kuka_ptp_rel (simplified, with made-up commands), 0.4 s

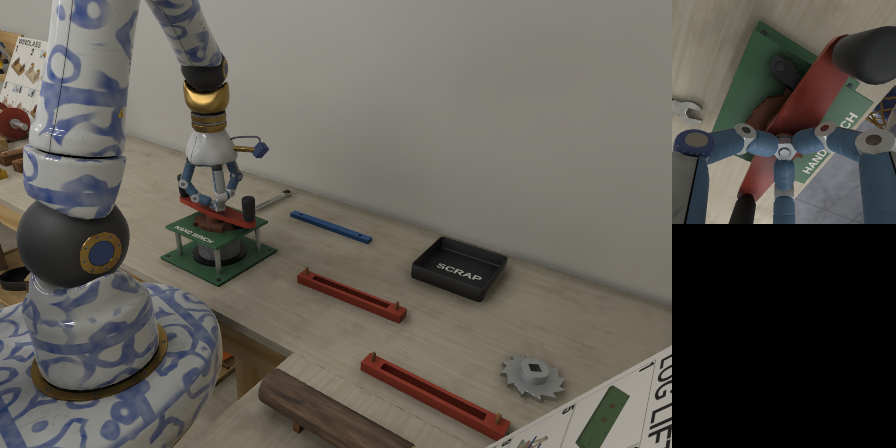R joints -9 14 28 121 -8 47 -148, 364 207 109, 0 0 -100, -99 -17 0, 15, tips 0 -14 132, 15 8 133, -13 8 133. Torso joints 534. Base. Camera -86 -556 517, 63 63 -46, 71 -70 3

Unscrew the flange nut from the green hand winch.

PTP_REL {A1 -4.28, A2 -0.55, A3 -4.71, A4 0.14, A5 1.42, A6 -0.42, A7 29.18}
GRIP(23.8)
SET_thumb({thumb_x 0.0, thumb_y -5.2, thumb_z 0.4})
SET_index({index_x 4.7, index_y 2.9, index_z 0.6})
SET_middle({middle_x -4.7, middle_y 2.7, middle_z 0.4})
